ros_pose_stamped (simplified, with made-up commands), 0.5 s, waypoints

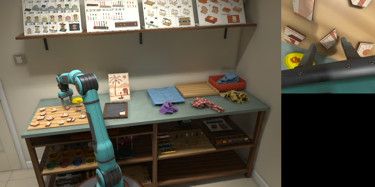R 384 639 57, 0 0 -100, -97 23 0, 64. Base. Camera -784 -725 905, 79 45 -42, 48 -88 -3
pose: {position: {x: 0.3836, y: 0.6389, z: 0.0570}, orientation: {x: -0.619, y: 0.786, z: -0.001, w: 0.000}}
gripper: {position: 0.0636}
base: {forward: 0.0000, left: 0.0000, turn_left: 0.000}

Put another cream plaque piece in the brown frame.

pose: {position: {x: 0.3825, y: 0.6371, z: 0.0301}, orientation: {x: -0.615, y: 0.788, z: -0.001, w: 0.000}}
base: {forward: -0.0001, left: 0.0001, turn_left: 0.000}
